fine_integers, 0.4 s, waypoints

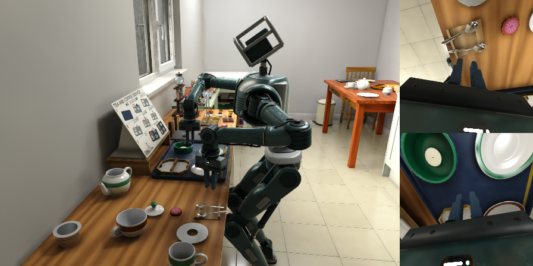R 399 -21 839, 0 1 -100, -100 1 0, 15. L 236 460 849, 0 0 -100, 91 -42 0, 18. Base. Camera 126 1466 1411, 14 -94 -33, -99 -14 -2
39867,-2101,83949,-22102,22227,44,1484,23638,45977,84897,-26474,-16905,-86,1800,0,0,0

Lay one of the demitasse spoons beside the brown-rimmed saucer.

33761,-17509,85120,-22150,22270,45,1484,23344,48918,83369,-29858,-9896,-42,1800,1,0,0
